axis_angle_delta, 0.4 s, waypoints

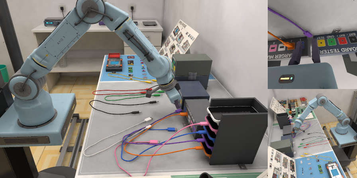R 675 -10 46, 42 5 -91, -12 99 -1, 28. Base. Camera 461 -761 532, 4 87 -48, 100 -4 0

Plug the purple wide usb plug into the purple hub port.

position: 0.5 -0.2 -3.3; rotation: 0.00 0.00 1.00 3.0
base: 0.0 0.0 0.0
